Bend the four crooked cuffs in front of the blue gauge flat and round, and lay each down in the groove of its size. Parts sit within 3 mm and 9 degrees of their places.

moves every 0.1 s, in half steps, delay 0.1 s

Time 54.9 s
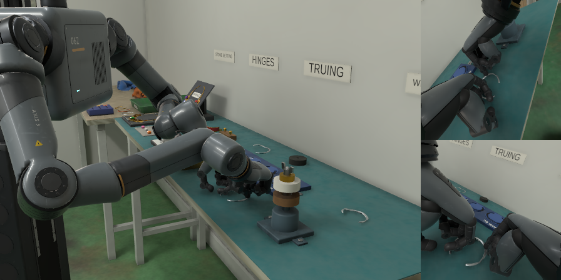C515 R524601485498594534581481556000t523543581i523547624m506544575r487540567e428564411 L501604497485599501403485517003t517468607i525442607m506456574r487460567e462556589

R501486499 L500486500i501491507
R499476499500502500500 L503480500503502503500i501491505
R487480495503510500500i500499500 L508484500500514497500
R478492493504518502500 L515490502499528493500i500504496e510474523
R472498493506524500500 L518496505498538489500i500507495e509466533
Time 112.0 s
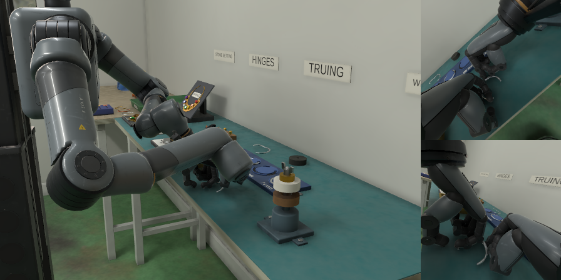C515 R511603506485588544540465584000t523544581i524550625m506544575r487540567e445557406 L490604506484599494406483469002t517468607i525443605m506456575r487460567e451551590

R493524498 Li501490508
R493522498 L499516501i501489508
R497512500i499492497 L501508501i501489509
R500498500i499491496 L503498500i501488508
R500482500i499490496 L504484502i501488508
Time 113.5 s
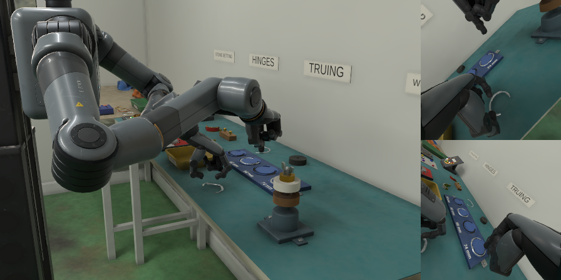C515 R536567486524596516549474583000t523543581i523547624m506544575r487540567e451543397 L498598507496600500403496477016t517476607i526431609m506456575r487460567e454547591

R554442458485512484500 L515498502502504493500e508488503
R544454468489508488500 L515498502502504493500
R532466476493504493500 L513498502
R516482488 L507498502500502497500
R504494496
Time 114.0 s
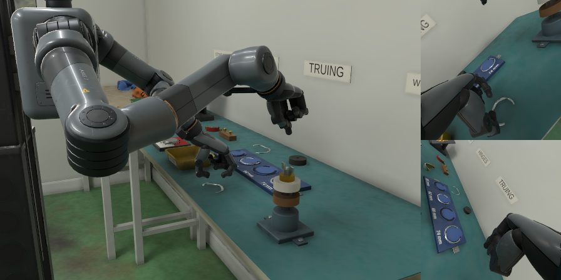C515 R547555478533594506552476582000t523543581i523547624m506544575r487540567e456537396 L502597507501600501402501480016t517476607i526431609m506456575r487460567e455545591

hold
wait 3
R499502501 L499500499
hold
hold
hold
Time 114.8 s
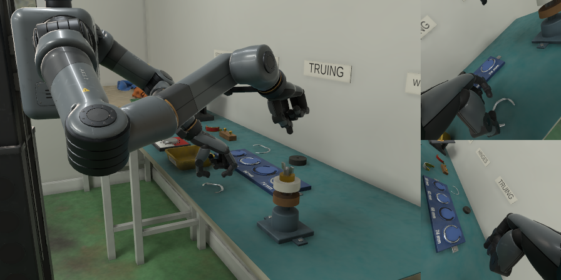C515 R547555477533594506552476582000t523543581i523547624m506544575r487540567e456537396 L501597507501600501402501481016t517476607i526431609m506456575r487460567e455545591

L496506498500506500500
L492510497500514500500
L492514497500520500500
L493518495500520500500
L496518498500512500500
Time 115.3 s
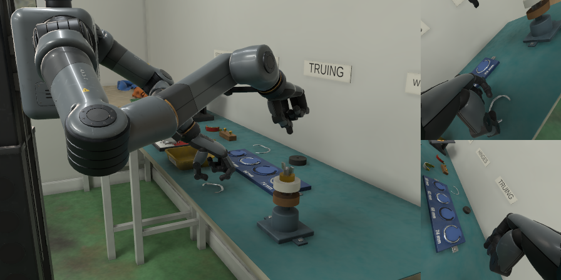C515 R547555478533594506552476582000t523543581i523547624m506544575r487540567e456537396 L500600506501600501400501493016t517476607i526431609m506456575r487460567e454544594

L499516499
L499516499500502500500
L500516500
L499518501
L499524501e499502499
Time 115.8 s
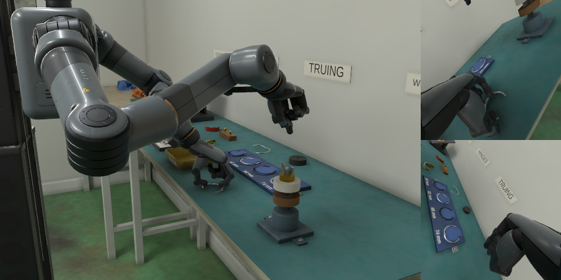C515 R547555478533594506552476582000t523543581i523547624m506544575r487540567e456537396 L500603506502600500400502496015t517476607i526432608m506456575r487460567e454545594

L499534501t500501501i500499501e497504497
L499542501i500498502e494510497
L497542503
Lt501502503i500496505
L497536506i500496505
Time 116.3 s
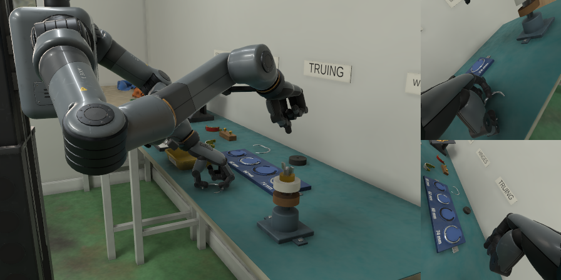C515 R547555478534594506551476582000t523543581i523547624m506544575r487540567e456537396 L500605506503600499400503496014t517475606i526433606m506456575r487460567e454545593

Lt501503504i500495506
hold
Lt501504504i500494505
Lt501504504
L497540506i500493505
L498544504t501505504
L498546504i500492505
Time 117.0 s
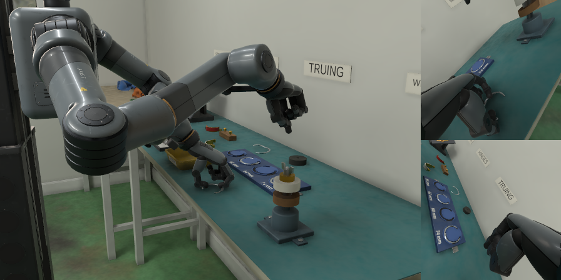C515 R546555478534594506551476582000t523543581i523547624m506544575r487540567e456537396 L500604506503600499400503496014t517475607i526433608m506456575r487460567e454545593

L497544506t502506505i501491506
L497528503
L500506500i501490506
L500490500t501508504
L501480501t500502501i500498502
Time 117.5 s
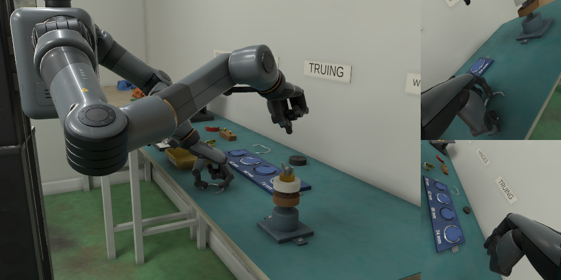C515 R547555477533594506552476582000t523543581i523547624m506544575r487540567e456537396 L500603506501600500400501496020t519479611i526428612m506456575r487460567e454545593

L500482503500510500500t499493498i500506498e505480514
L495490507500524500500t499491497i500504496e503472527
L494498511500536500500t499494497i500503497e497468538
R500502503 L495500513499546501500t500499499i500506499
L497498511500552503500t500502499i500506499
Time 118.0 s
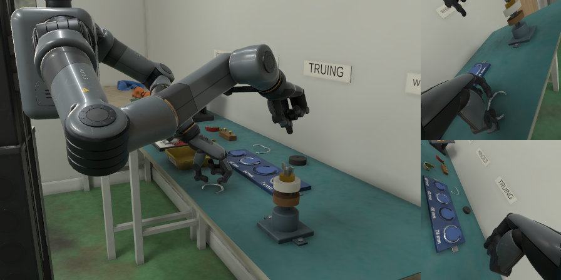C515 R547555478533594506552476582000t523543581i523547624m506544575r487540567e456537396 L499601508501600500404501527010t517472608i526435609m506456575r487460567e454538601

L497498511501554501500t500501500
R500500497 L495498510500548500500t500498500
L497500508499542501500t500495498i499506498m500500499r500500499e502458523
R500500500 L495500507500534503500t500500499i500500501m500500501r500501500
L497498508500526503500t500498499i500502499m500501500r500501500
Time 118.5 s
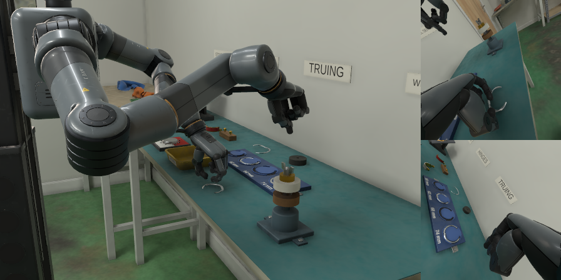C515 R547555478533594506552476582000t523543581i523547624m506544575r487540567e456537396 L498600510500600500421500561005t518470607i525440608m506456575r487460566e454527609

L497500506500514500500t500500501i500497501m500500501r500500501
hold
hold
hold
L500514500499502501500
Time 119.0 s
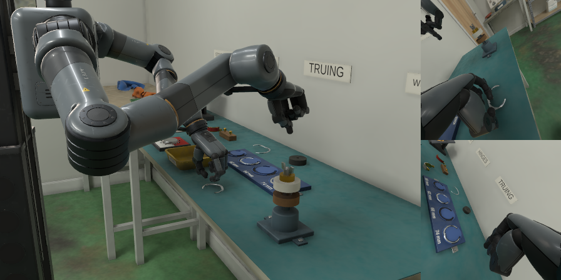C515 R547555478533594506552476582000t523543581i523547624m506544575r487540567e456537396 L497600511500600500425500566007t517470608i525437609m506456575r487460567e454525610

L500528500499504501500
L500532500
L500524500
L499514501
L499512501t500495501i500504501
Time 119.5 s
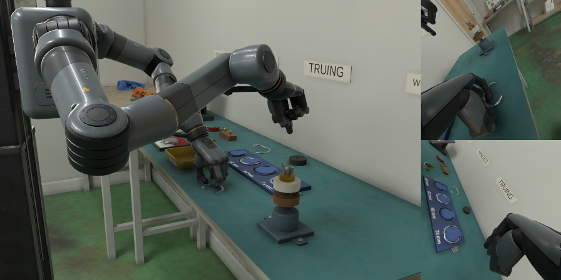C515 R547555478533594506552476582000t523543581i523547624m506544575r487540567e456537396 L497605511500600499426500567007t517470607i525437608m506456575r487460567e453528609

hold
hold
Li500505500
Li500505500
Li499505500
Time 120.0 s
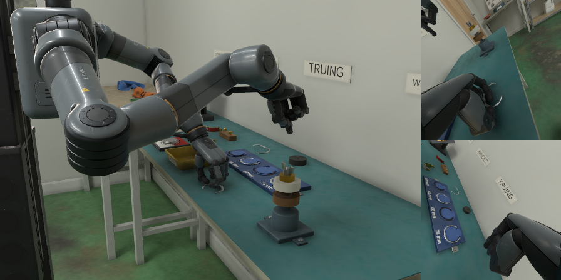C515 R547555478533594506552476582000t523543581i523547624m506544575r487540567e456537396 L497605510500600499426500567001t517466607i525442609m506456575r487460567e453528609

Lt500498500i499505500
Lt500497500
Li499505500
Lt500497501
Lt500497501
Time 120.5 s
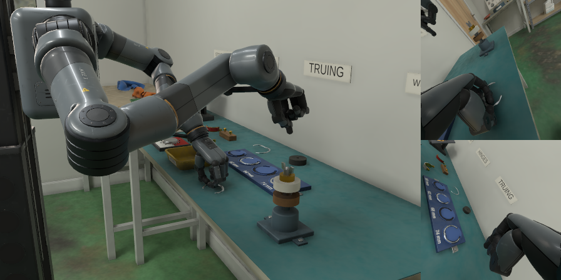C515 R547555478533594506552476582000t523543581i523547624m506544575r487540567e456537396 L498605510500600499426500567000t517464607i524447608m506456575r487460567e453528609

hold
Lt500500501i500500501
Lt501499499i500503498m500500499r500500499
Lt501495498i499506497m500501497r500500497
Lt501492496i499508495
Lt501493497m500500497r500500497
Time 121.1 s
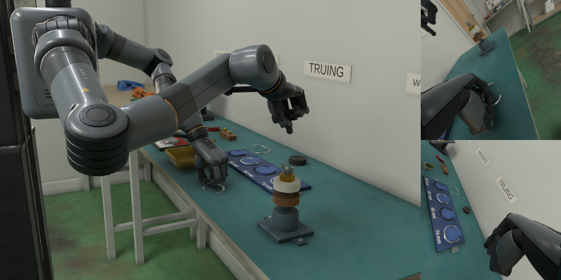C515 R547555478533594506552476582000t523543581i523547624m506544575r487540567e456537396 L497605510500600499426500567000t517463606i524448608m506457574r487460565e453528609

Lt501494498i499507497m500500497r500500497
L498510504503500500500t502498500i500504499m500500497r500500497
Lt502499501i500502500m500500497r500500497
hold
L500508506501492501500t501499500i500502499r500499500
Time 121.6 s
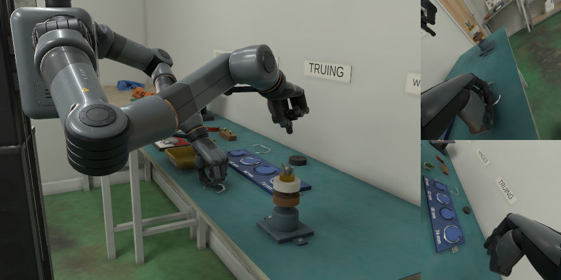C515 R547555478533594506552476582000t523543581i523547624m506544575r487540567e456537396 L498605510500600499426500567000t517462606i524449608m506457569r487460561e453528609

L501500507501476501500
L503498506501464501500e492526494
L506498503500456500500t501498500i500503499m500500501
L508500500501450499500
L509500498501444499500e500542467
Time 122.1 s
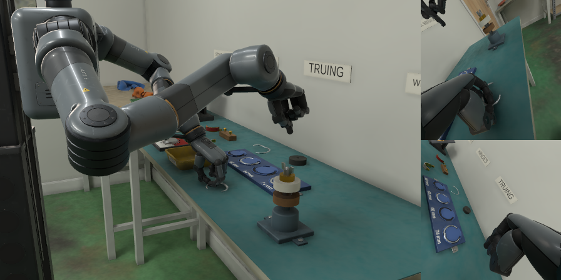C515 R547555478533594506552476582000t523543581i523547624m506544575r487540567e456537396 L498605511499600499410499543000t517462607i524449609m506457569r487459561e451536606

L510500496500440500500t501497499i500503498e504540461
L513502496500438500500e506544451
L513502496503436500500e507544442
L514502495503434500500e507542434
L519502494500434500500e506540429
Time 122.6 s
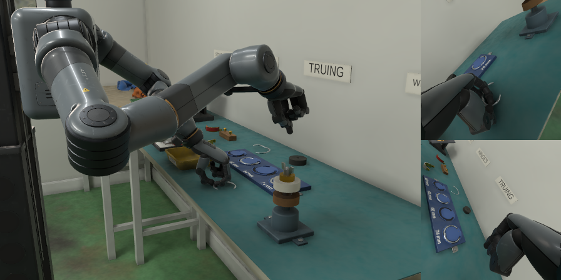C515 R547555478533594506552476582000t523543581i523547624m506544575r487540567e456537396 L502605510499600500401499486000t517462607i524449609m506457569r487459561e452548592

L520502492500434500500e506536427
L521502494501436501500e504530425
L521502494503440500500e504522425
L521502494503444500500e503516429
L523502495500448500500e503510435
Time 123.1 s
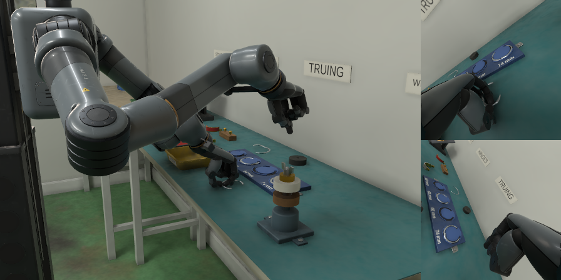C515 R547555478533594506552476582000t523543581i523547624m506544575r487540567e456537396 L507605508499600500427500432000t517462607i524449608m506457569r487459561e453555573

L521502497500454500500e502504443
L519504496500460500500e503500451
L513504499500472500500
hold
hold
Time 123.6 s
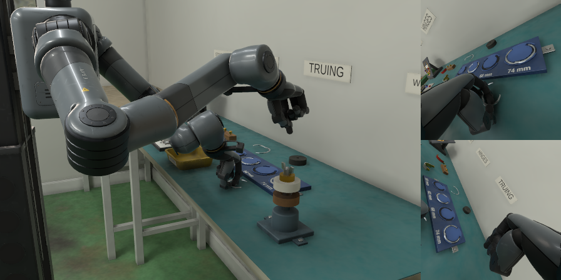C515 R547555477533594506552476582000t523543581i523547624m506544575r487540567e456537396 L512605507499600500456499410000t517462607i524449608m506457569r487459561e453556562

L503502500
hold
L503502503500506500500
L501502504500512500500
L503502506500518500500
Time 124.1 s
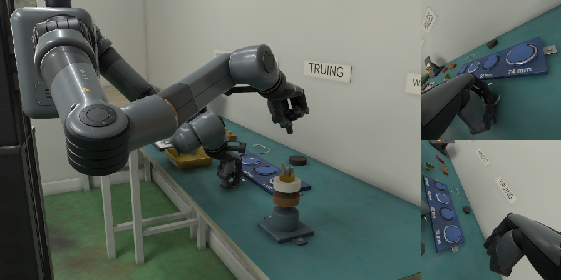C515 R547555478533594506552476582000t523543581i523547624m506544575r487540567e456537396 L512605508500600500454500411000t517462607i524449608m506457569r487459561e454556563

L504502507500520500500
L504502507500516500500
hold
hold
Lt501498500
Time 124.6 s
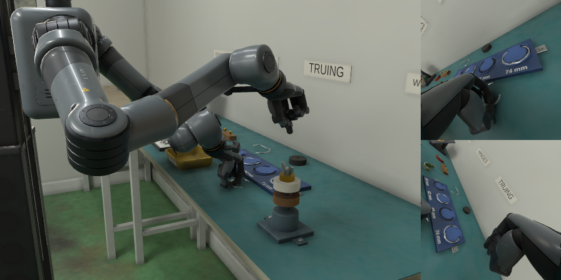C515 R547555478533594506552476582000t523543581i523547624m506544575r487540567e456537396 L512605509500600500444500417000t517462607i524449608m506457569r487459561e454555567

Lt500499500i500501500
Lt500501500i500499500
Lt500502500i500498500
Lt500502500i500497500
Lt500503500i500496500
Lt500506501i501492501m500500501r500500501
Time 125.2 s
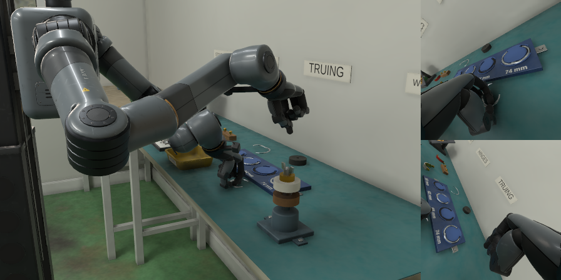C515 R547555478533594506552476582000t523543581i523547624m506544575r487540567e456537396 L513605509500600500444500417000t516464606i524448608m506457569r487459561e454555567

Lt501507501i501490501m500500503r500501503
Lt501507501i501491501m500500504r500501504
Lt501506501i501493501m500500504r500500504
L500502500t500501501i500498501r500500503
L500506500t500498500i500502500r500500501
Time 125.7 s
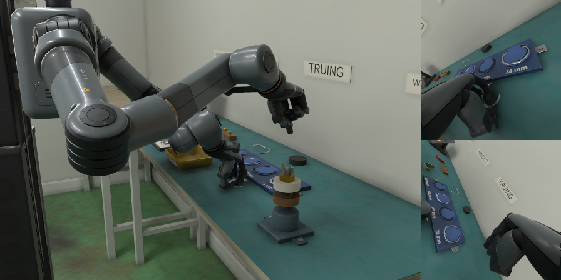C515 R547555478533594506552476582000t523543581i523547624m506544575r487540567e456537396 L513605509500600500444500417008t517472607i525437608m506457574r487460566e454555567

L500510500t501494498i500506498m500500498r500500498
Lt501491497i499509496m500500497r500500497
Lm500500497r500500497
Lt501494499i500504499m500500497r500500497
Lt501496500i500502500m500500497r500500497
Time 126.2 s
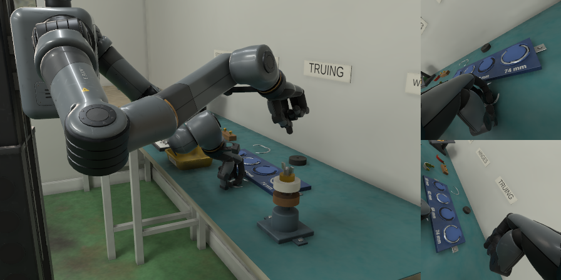C515 R547555477533594506552476582000t523543581i523547624m506544575r487540567e456537396 L512605508500600500444500417000t518464604i525446605m506457571r487460563e454555567

Lt500497501i500500501m500500497r500500497
L501504504501504499500t499501502i500498502m500500497r500500497
L503502506504526496500t499504503i500496503m500500497r500499498
L502498509507550493500i500494503m500500501r500499501
L500498508510560490500m500500504r500500504e509476565
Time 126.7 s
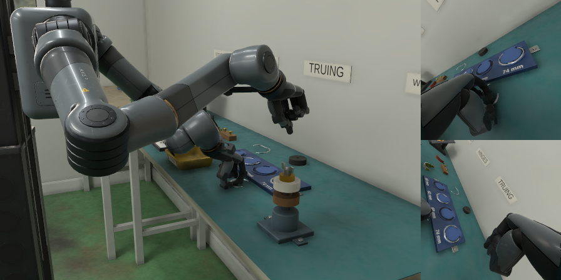C515 R547555477533594506552476582000t523543581i523547624m506544575r487540567e456537396 L513605509503600502429504430000t518465606i525442608m506457567r487459559e454554572

L500500508510558490500m500500505r500501505
L508502509506538495500t499502501m500500506r500501506
L514502509t499502501
L515504510t499502501
L514504509
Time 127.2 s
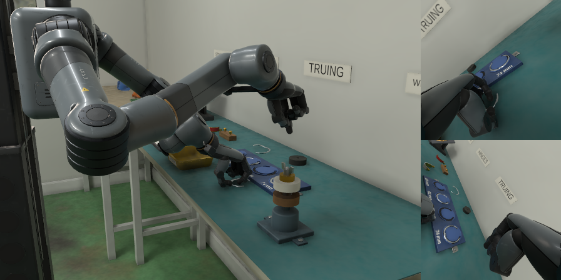C515 R547555477533594506552476582000t523543581i523547624m506544575r487540567e456537396 L515604511509599505413510452006t517470608i525440609m506457574r487460567e456550581

hold
L508506506t500497500
L508506506
Lt500496499
L508508506t501494499
L510508507
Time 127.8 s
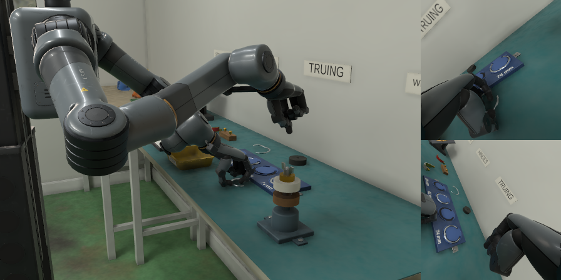C515 R547555477533594506552476582000t523543581i523547624m506544575r487540567e456537396 L516604511509600505412510453007t516472608i525440609m506457575r487460567e456550581

L511506509t501493499
L515506510t501492499
hold
L512508510t502489498
L508508509
L504508507t503487497
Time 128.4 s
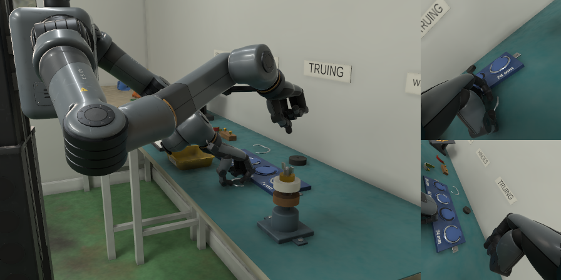C515 R547555477534594506552476582000t523543581i523547624m506544575r487540567e456537396 L516604511509600505412510453008t516473609i525440609m506457575r487460567e456549581

Lt503487496
Lt503487496
L510508507
Lt502488497
hold
Lt502488496
Lt502487496
hold
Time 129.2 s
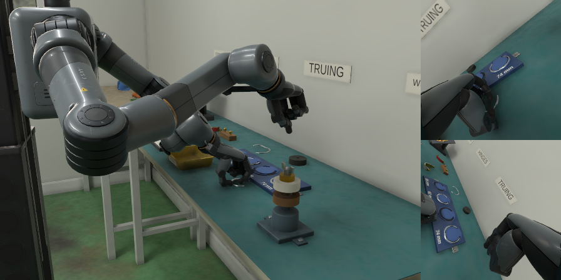C515 R547555477534594506552476582000t523543581i523547624m506544575r487540567e456537396 L515604511509600505412510453005t517470609i525440609m506457575r487460567e456550581

Lt503487496
hold
Lt503487495
Lt503486495
hold
Lt503486494
hold
Lt503486494
Lt503486494
Lt503486494
hold
Lt503486494
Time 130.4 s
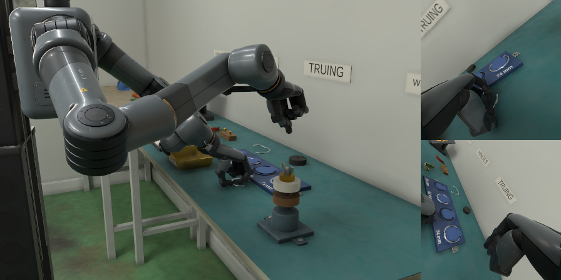C515 R547555477534594506552476582000t523543581i523547624m506544575r487540567e456537396 L515604511509600505412510453004t517468608i525440609m506457575r487460567e456550581

hold
Lt503486495
hold
hold
hold
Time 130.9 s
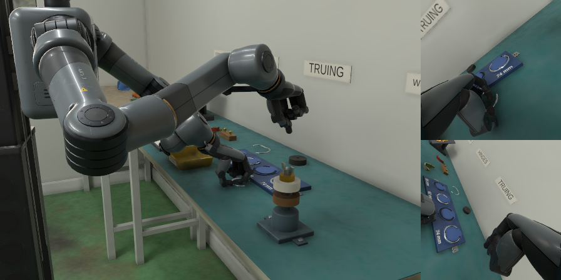C515 R547555477534594506552476582000t523543581i523547624m506544575r487540567e456537396 L515604511509600505412510453003t518468608i525440609m506457575r487460567e456550581

Lt502487495
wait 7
Lt502488495
hold
L511504509t501490496i500497500
L501504501t501491496
L492502497e501498499
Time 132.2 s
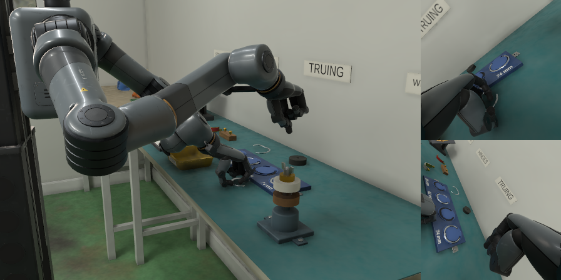C515 R547555477533594506552476582000t523543581i523547624m506544575r487540567e456537396 L515605511509599505413510453003t518466607i525438609m506457575r487460567e455550581

L493496495t501493497
L499486499t501497498
L500474500t501499499
L501466501t500502500
L500478500t499504502
